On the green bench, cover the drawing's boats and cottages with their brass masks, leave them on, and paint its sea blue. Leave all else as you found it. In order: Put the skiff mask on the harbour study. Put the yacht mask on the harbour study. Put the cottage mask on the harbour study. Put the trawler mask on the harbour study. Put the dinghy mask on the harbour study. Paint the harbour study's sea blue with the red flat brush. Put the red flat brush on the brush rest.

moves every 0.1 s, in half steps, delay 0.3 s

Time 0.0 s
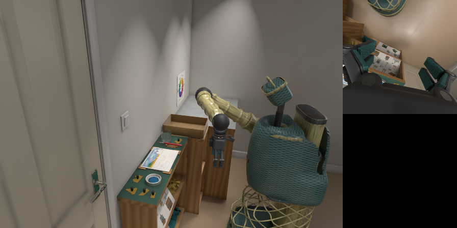C522 R565680528500600499491499400112e558627649

hold
R500498500
R500494500e500494500
R500486500e500486500
R500480500e500478500
R502474499e500472500
R502468499e500468500
R500460500e500464500
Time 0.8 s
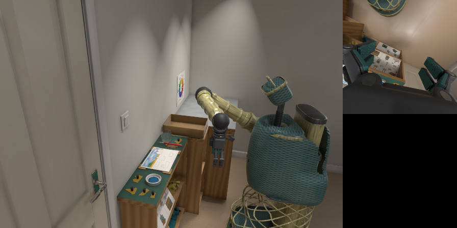C522 R564677528500600499491499400112e558624649

R500456500e500460500
R500450500e502456499
R500454500e502456499
R500458500e500458500
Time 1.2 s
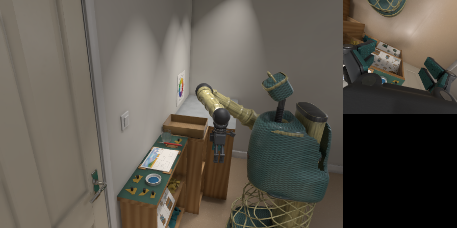C522 R565670528500600499491499400112e558616649

R500458500e500458500
R500458500e500458500
R500458500e500460500
R500460500e500460500
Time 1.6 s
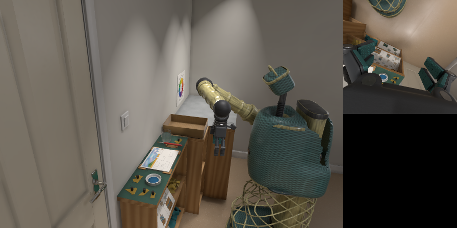C522 R565659528500600499491499400112e558606649

R499462498e499460498
R501460498e499460498
R502460499e500460500
R500458500e501460502
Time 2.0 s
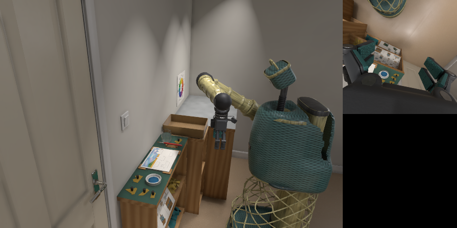C522 R564651528500600499491499400112e558600649

R500460500e500460500
R500462500e500460500
R500462500e500460500
R500460500e500460500
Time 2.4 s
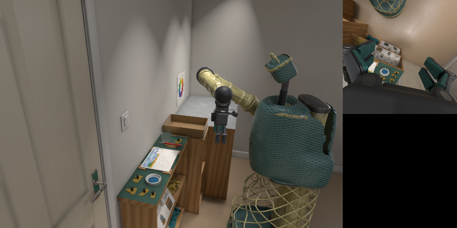C522 R565642528500600499491499400112e558591649

R500460500e500462500
R500462500e500462500
R500462500e500462500
R500460500e500462500
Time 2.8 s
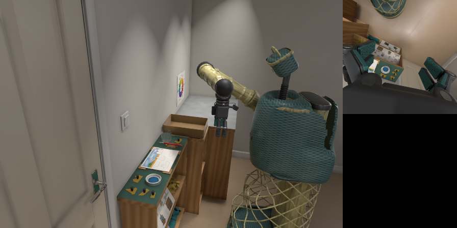C522 R564634528500600499491499400112e558582649

R502460499e500462500
R502462499e500462500
R500462500e500462500
R500462500e500462500
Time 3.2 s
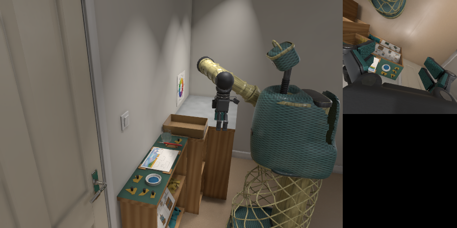C522 R564624528500600499491499400112e558571649

R500462500e500462500
R500464500e500462500
R500462500e500462500
R500462500e500462500
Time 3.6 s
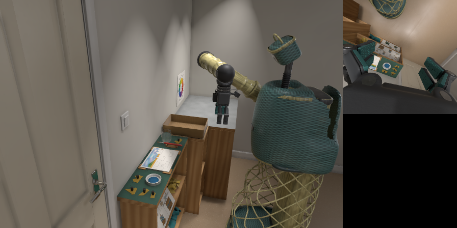C522 R564617528500600499491499400112e558565649

R500460500e500462500
R502462499e500462500
R502464499e500462500
R500462500e500462500
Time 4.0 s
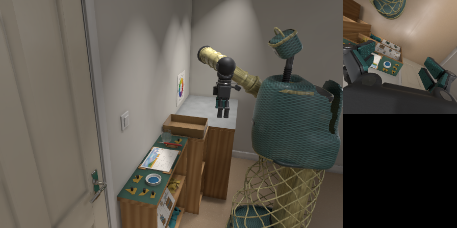C522 R564607528500600499491499400112e558554649

R500462500e500462500
R500462500e500462500
R500462500e500462500
R500462500e500462500
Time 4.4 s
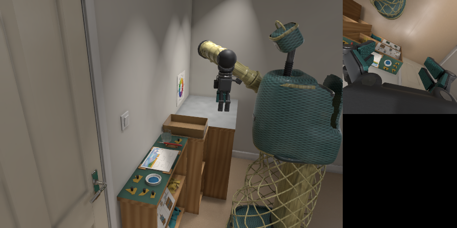C522 R565599528500600499491499400112e558546649

R500462500e500462500
R500462500e500462500
R502466499e498464499
R502472499e496464499
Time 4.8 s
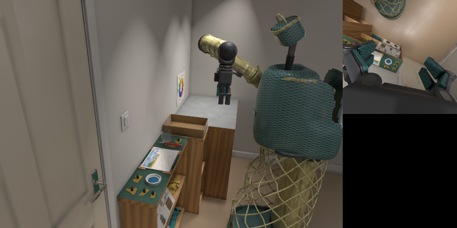C522 R564591528500600499491499400112e558538649

R500478500e498472499
R500484500e500482500
R500490500
hold
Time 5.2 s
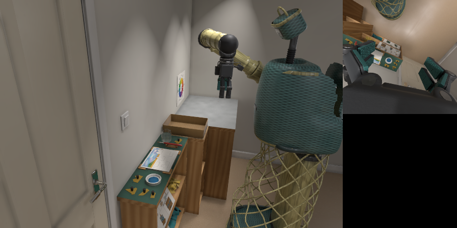C522 R565584528500600499491499400112e558532649

hold
hold
hold
B500500508
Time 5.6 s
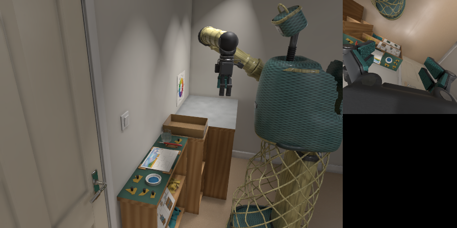C522 R564582528500600499491499400112e558529649

B500500523
R501500496 B500500539
B500500553
B500500562
R503500497 B500500565
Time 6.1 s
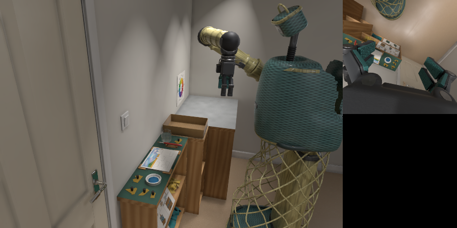C522 R567582525500600499494499400112e556529645

B500500563
B500500555
B500500543
R499498502 B500500528
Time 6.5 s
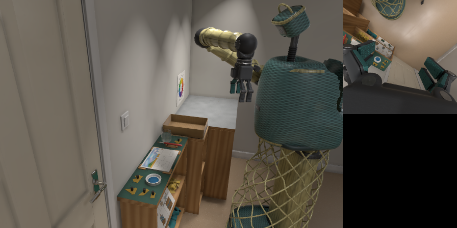C522 R581582505500600500511500401112e549529622

R497498505
hold
hold
R500500500
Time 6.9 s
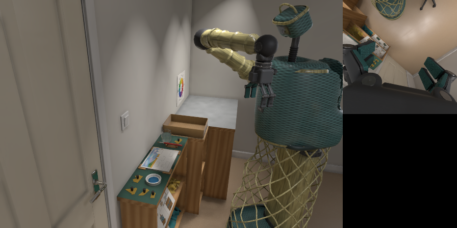C522 R594582492500600500525500403112e547529604

hold
hold
hold
R499500502500500500460
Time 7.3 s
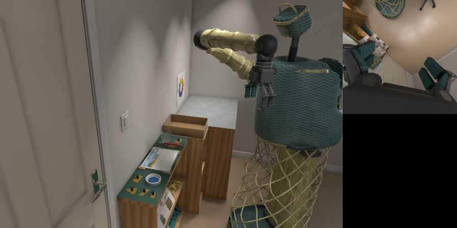C522 R594582493500600499525499403112e547529604

R492508502500500500460
R480520504500502500460
R463538509500502500460
R446552516500502500460
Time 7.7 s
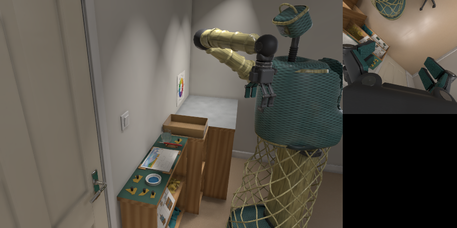C522 R594582493500600499525499403108e546530605

R433564520500502500471
R429568521500502500500
R428570519500504500500
R428570519
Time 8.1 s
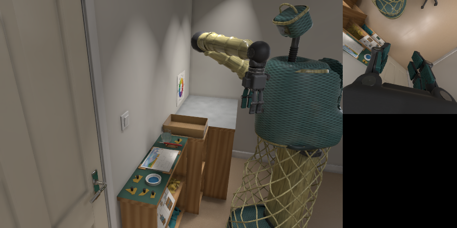C522 R586590495500600500523500403048e542534608

R429572521
R427572522501502502500
R427570522
R428570519500502500500
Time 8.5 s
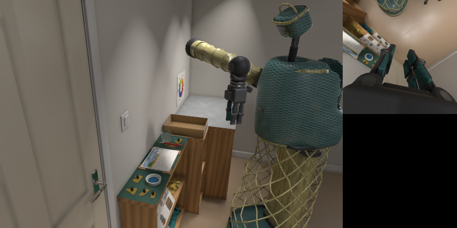C522 R570606499501600499522499402032e535544615

R428570519500504500500
R427572520
R429570521
R427570522501502502500
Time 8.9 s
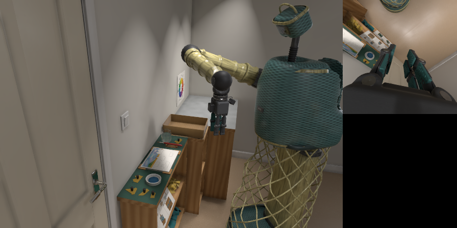C522 R554621503501600500520500402032e530554621

R428570519
R428572519499502502500
R427572522498504501500
R429570521
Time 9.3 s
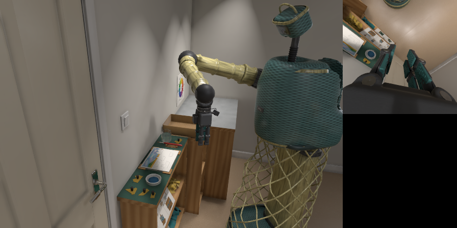C522 R538637508501600500518500402032e526563627

R428570519501502502500
R428570519501502502500
R428570519
R427572522501502502500
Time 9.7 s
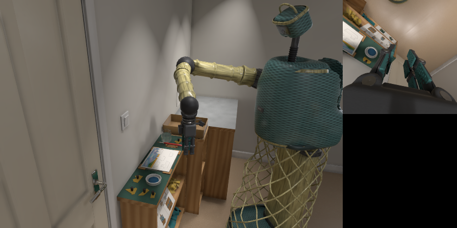C522 R522653512501600499517499401032e523573631

R427570522501504502500
R428570519
R428570519
R428570519498502501500
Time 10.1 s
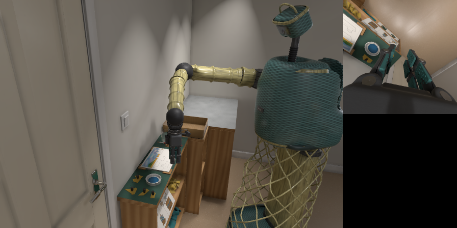C522 R505669516500600500515500401032e522583632

R428570519
R428570519501502502500
R428570519501504502500
R432570516
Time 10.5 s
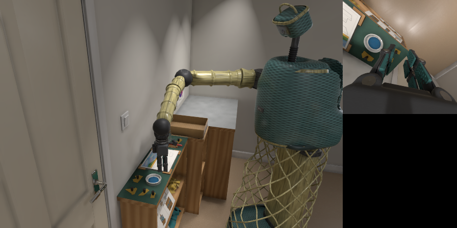C522 R489685520501600500513500401032e521593632

R442570515499502502500
R453568512
R469550507499502502500
R486532502
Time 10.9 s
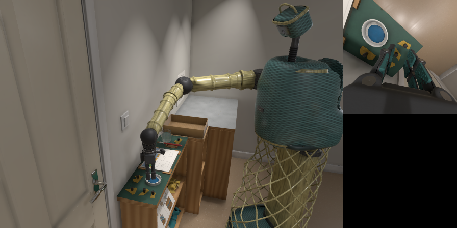C522 R473701525501600500511500401032e522605628

R496514499501502502500
hold
hold
hold
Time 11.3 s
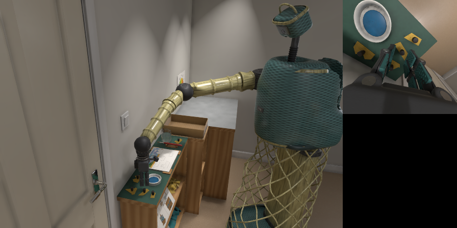C522 R466713527501600500510500401032e523613624

hold
hold
hold
R501498498
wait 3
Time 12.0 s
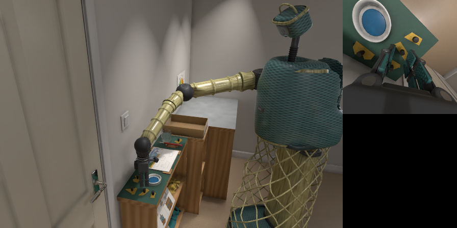C522 R466713527500600500509500400032e523613624

R499508498
R499520496
R500532492500498500500
R500540492
R500540494
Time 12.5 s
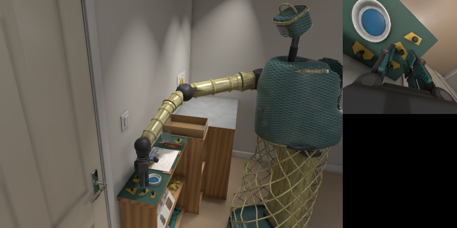C522 R466714526500600500509500400032e524613623

R499532498
R500520500
R500510500
hold
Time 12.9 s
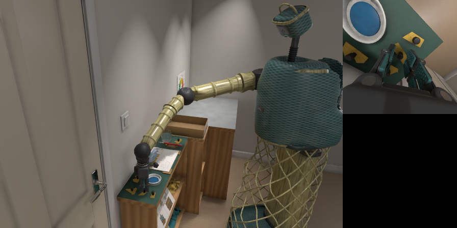C522 R465722525500600500510500401032e525620619

R502500499
R502500499500500500468
hold
hold
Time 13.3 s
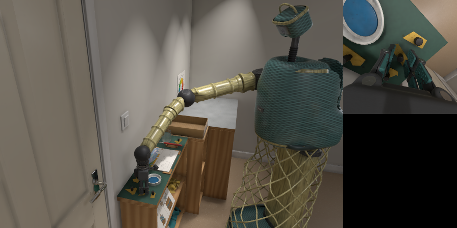C522 R465725525500600500510500401032e526621618

hold
hold
hold
R500484500
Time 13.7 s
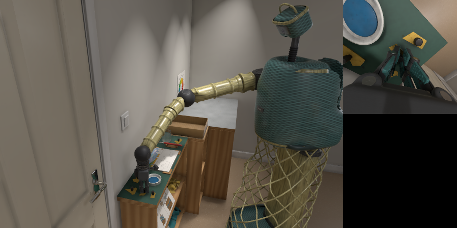C522 R465725525500600500510500401011e526621618

R500468500
R501450502
R503444510
R506452527500496500500
R512474547500490500500
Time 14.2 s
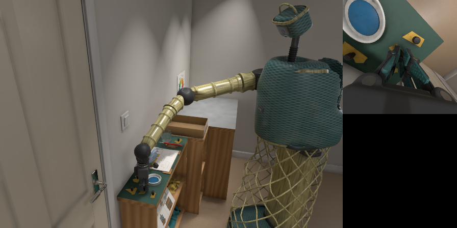C522 R466719525500600500510500401011e525617620

R515488573499488498500
R520496594499486498500e490488601
R522500604499486498500
R525500605501486498500
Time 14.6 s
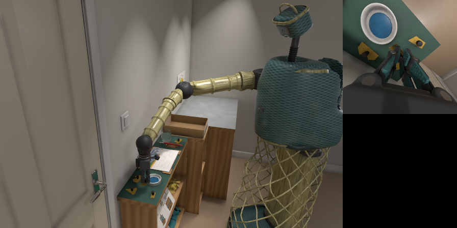C522 R468712535499600500516500401011e522610634

R524498608501486498500
R525500607501486498500
R524500608499486498500
R523500606500486500500
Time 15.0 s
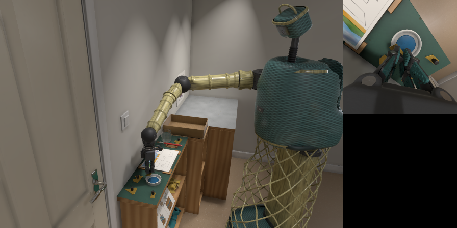C522 R472711555499600500526500403011e521607652

R521502598502488499500
R521506586501488498500e523500577
R516518560501490498500
R509534537500494500500
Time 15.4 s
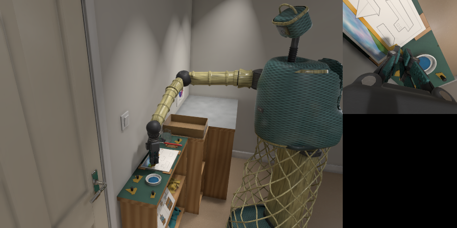C522 R477712581499600500536500407011e525603679

R505538515502496499500
R501530504
R500516500
hold
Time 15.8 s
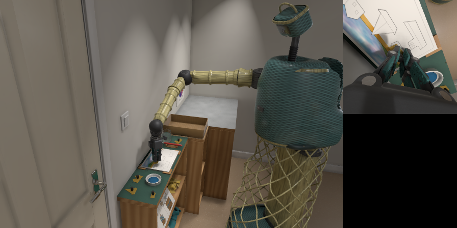C522 R479717590500600500541500409011e528605686

R499498498
hold
hold
hold
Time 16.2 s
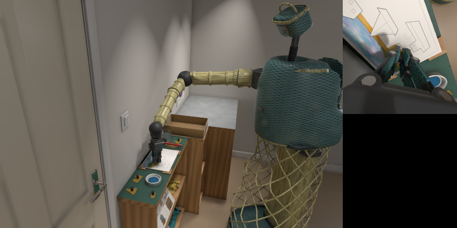C522 R479720590500600500542500409011e528607686

R502504499500510500500
R503510497500518500500
R503510497500514500500
R499506498500504500521
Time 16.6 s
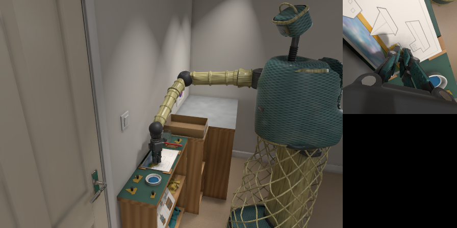C522 R479720590500600500541500409011e528607685

hold
hold
hold
hold
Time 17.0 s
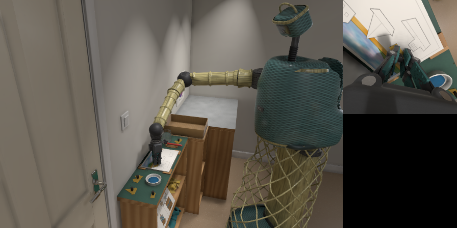C522 R479722590500600500534500406030e528608685

hold
R502486499
R501474498501502502500
R494466487501506502500
R488468474500512500500
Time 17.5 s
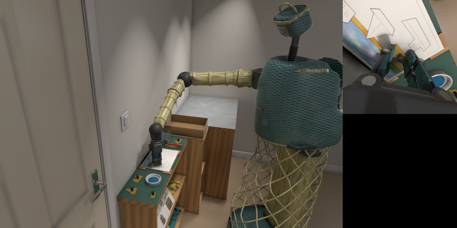C522 R479721590500600500534500406032e528607685

R478478454499524498500
R470490440500532500500
R464498429500536500500
R463500423500536500500
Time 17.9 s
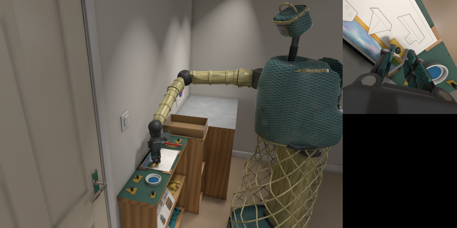C522 R476715584500600500524500403032e526605681

R460500422501536502500e487520422
R460498422501536502500
R460498422501534502500
R457498417499534502500
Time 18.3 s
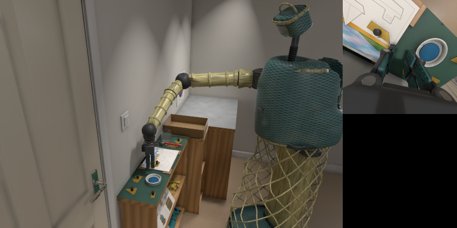C522 R469714570501600500500500400032e523606668

R455500411499532502500
R454500409501530502500
R454500409501530502500
R455500413501532502500
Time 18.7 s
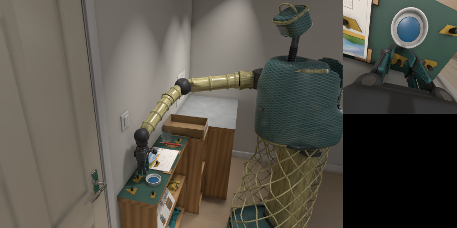C522 R459714550501600500471500404032e522612643

R464502427501532502500
R472504448499530504500
R483512472499530504500
R492518488501528504500
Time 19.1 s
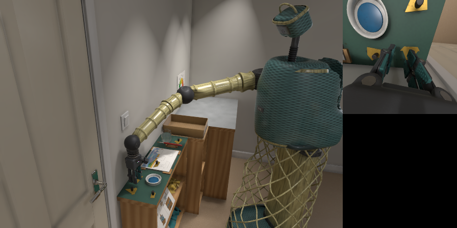C522 R451714533502600500451501413032e524617622

R497512497501518502500
hold
hold
hold
